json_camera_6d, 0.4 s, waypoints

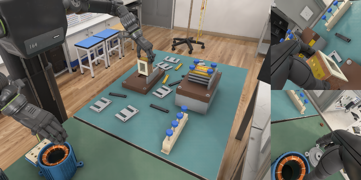R -255 132 575, 3 81 58, 98 7 -16, 81, tips 13 -10 103, 18 89 104, 3 90 105, -11 90 102, -24 88 86. L 48 -151 983, 10 81 58, -73 -33 59, 56, tips 13 -6 105, 19 -75 106, 5 -74 105, -9 -36 47, -18 -35 42. Base. Camera 617, -3 -81 -58
{"right": {"position": [-0.255, 0.132, 0.575], "rotation": [0.170, -0.581, 0.796, 0.985, 0.074, -0.157], "gripper": 0.081, "thumb": [0.013, -0.010, 0.103], "index": [0.018, 0.089, 0.104], "middle": [0.003, 0.090, 0.105], "ring": [-0.011, 0.090, 0.102], "little": [-0.024, 0.088, 0.086]}, "left": {"position": [0.048, -0.151, 0.983], "rotation": [-0.672, 0.480, -0.564, -0.735, -0.334, 0.591], "gripper": 0.056, "thumb": [0.013, -0.006, 0.105], "index": [0.019, -0.075, 0.106], "middle": [0.005, -0.074, 0.105], "ring": [-0.009, -0.036, 0.047], "little": [-0.018, -0.035, 0.042]}, "base": [0.000, 0.000, 0.000]}

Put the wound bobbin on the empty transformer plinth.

{"right": {"position": [-0.255, 0.131, 0.575], "rotation": [0.170, -0.581, 0.796, 0.985, 0.073, -0.157], "gripper": 0.081, "thumb": [0.013, -0.010, 0.103], "index": [0.018, 0.089, 0.104], "middle": [0.003, 0.090, 0.105], "ring": [-0.011, 0.090, 0.102], "little": [-0.024, 0.088, 0.086]}, "left": {"position": [0.047, -0.179, 1.037], "rotation": [-0.542, 0.550, -0.635, -0.832, -0.246, 0.497], "gripper": 0.042, "thumb": [0.014, -0.032, 0.101], "index": [0.019, -0.062, 0.106], "middle": [0.005, -0.060, 0.103], "ring": [-0.009, -0.036, 0.046], "little": [-0.018, -0.035, 0.042]}, "base": [0.000, 0.000, 0.000]}
